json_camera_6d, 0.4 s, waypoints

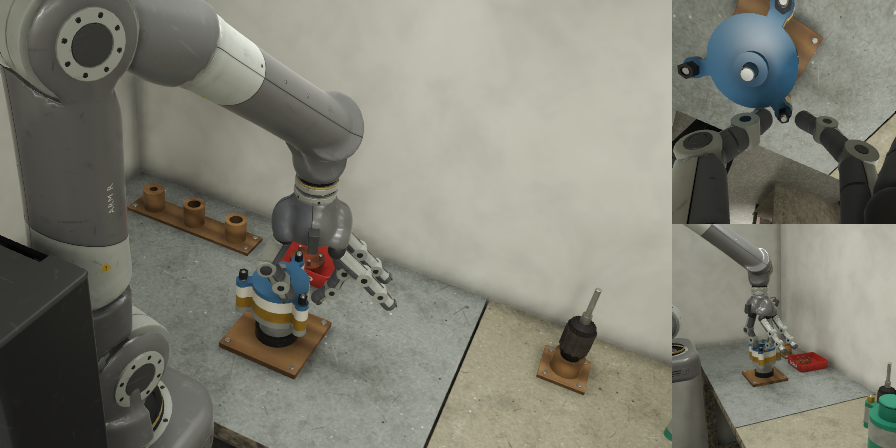R -48 100 1063, -12 81 58, 99 7 10, 24, tips 0 -25 176, 30 125 157, 0 22 178, -30 125 157. Camera 853, 11 -81 -58
{"arm": {"position": [-0.048, 0.100, 1.063], "rotation": [-0.043, -0.586, 0.809, 0.992, 0.069, 0.102], "gripper": 0.024, "thumb": [0.000, -0.025, 0.176], "index": [0.030, 0.125, 0.157], "middle": [0.000, 0.022, 0.178], "ring": [-0.030, 0.125, 0.157]}}

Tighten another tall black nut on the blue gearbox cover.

{"arm": {"position": [-0.048, 0.100, 1.063], "rotation": [-0.718, -0.469, 0.514, 0.687, -0.358, 0.633], "gripper": 0.024, "thumb": [0.000, -0.024, 0.175], "index": [0.030, 0.126, 0.156], "middle": [0.000, 0.021, 0.179], "ring": [-0.030, 0.126, 0.156]}}
